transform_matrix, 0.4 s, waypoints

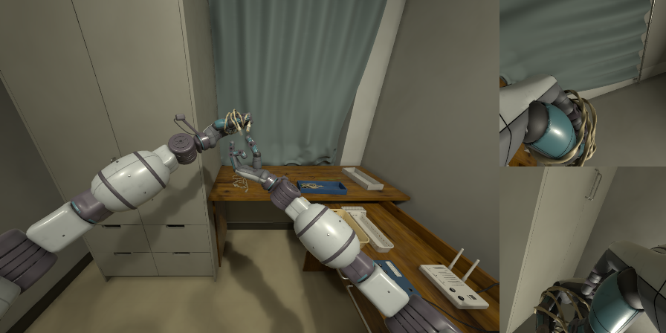R 793 34 608, 31 27 91, 22 91 -34, 27, tips 22 25 153, 22 91 155, 9 54 93. L 816 10 695, -9 -95 31, -100 10 0, 0, tips 23 -44 155, 31 -64 155, 6 -57 153. Base. Head 0 23. Camera 178 0 770, 92 0 -39, 0 -100 0
right matrix: 0.927 0.215 0.306 0.793 -0.301 0.915 0.270 0.034 -0.222 -0.342 0.913 0.608; gripper: 0.027; thumb: 0.022 0.025 0.153; index: 0.022 0.091 0.155; middle: 0.009 0.054 0.093
left matrix: 0.031 -0.995 -0.092 0.816 0.311 0.097 -0.945 0.010 0.950 0.000 0.313 0.695; gripper: 0.000; thumb: 0.023 -0.044 0.155; index: 0.031 -0.064 0.155; middle: 0.006 -0.057 0.153
base: 0.000 0.000 0.000
head: -0.001 0.399

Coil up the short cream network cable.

right matrix: 0.932 0.219 0.290 0.788 -0.268 0.953 0.140 0.043 -0.246 -0.208 0.947 0.605; gripper: 0.019; thumb: 0.022 0.031 0.152; index: 0.023 0.084 0.154; middle: 0.008 0.054 0.093
left matrix: 0.030 -0.995 -0.092 0.816 0.310 0.096 -0.946 0.010 0.950 0.000 0.312 0.695; thumb: 0.023 -0.064 0.149; index: 0.029 -0.052 0.151; middle: 0.007 -0.056 0.152
